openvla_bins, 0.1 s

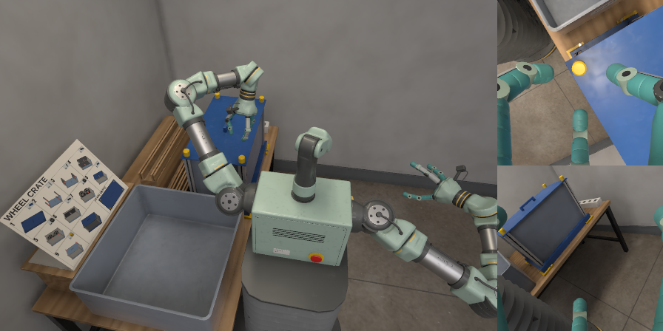R 625 38 1185, -55 -45 70, 50 50 71, 142, tips 0 -82 146, 71 41 146, -71 41 146. L -31 -126 1266, -17 85 50, -97 -23 7, 59, tips 0 38 147, 32 -19 146, -33 -19 146. Base. Camera 1892, -3 -73 -68

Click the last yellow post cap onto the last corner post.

128 128 128 128 128 128 255 128 128 128 128 128 128 128 128 128 128 128 128 128 128 128 107 128 128 128 128 128 128 128 128 128 128 128 128
